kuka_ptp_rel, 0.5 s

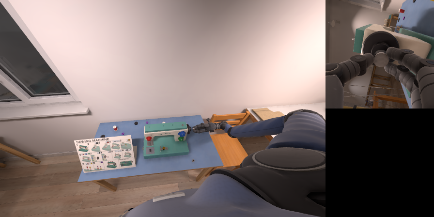R joints 35 70 -98 75 52 71 -111, 551 -493 942, 24 97 0, 17 -5 -99, 20, tips 0 -22 176, 15 21 178, -15 20 178. Torso joints 928. Base. Head -20 45. Camera 130 -40 1746, 66 -24 -71, -34 -94 -1

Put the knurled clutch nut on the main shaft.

PTP_REL {A1 1.43, A2 -0.08, A3 -1.47, A4 1.08, A5 -1.36, A6 -1.07, A7 -1.47}
GRIP(5.1)
